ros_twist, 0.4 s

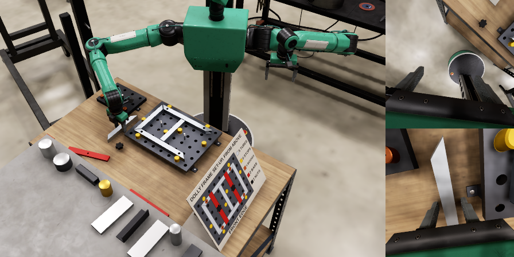R 513 -443 19, 1 0 -100, 48 88 0, 48. L 382 333 332, 0 0 -100, 0 -100 0, 110. Base. Camera 1726 176 1411, -67 -13 -74, -16 99 -3

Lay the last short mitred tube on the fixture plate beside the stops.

right_twist: {linear: {x: 0.000, y: 0.001, z: 0.000}, angular: {x: 0.00, y: 0.00, z: 0.00}}
right_gripper: {position: 0.008}
left_twist: {linear: {x: 0.000, y: 0.000, z: 0.000}, angular: {x: 0.00, y: 0.00, z: 0.00}}
left_gripper: {position: 0.110}
cmd_vel: {linear: {x: 0.000, y: 0.000}, angular: {z: 0.000}}
